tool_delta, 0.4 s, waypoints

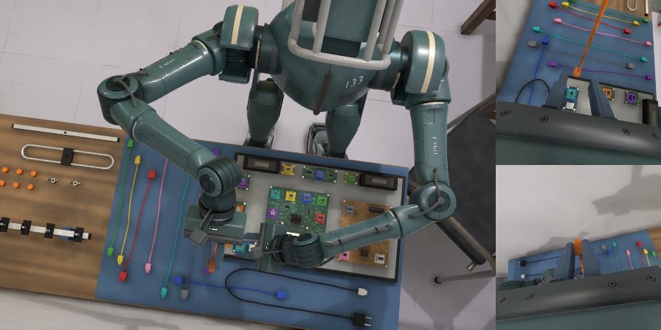R -63 1008 16, -10 71 -70, -99 1 15, 13. L -3 1256 61, -70 71 9, 14 1 99, 34. Base. Camera 1420, 1 98 21, 100 -1 0

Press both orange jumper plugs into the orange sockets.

R500500500500500500487 L500500500500500500500 B500500500
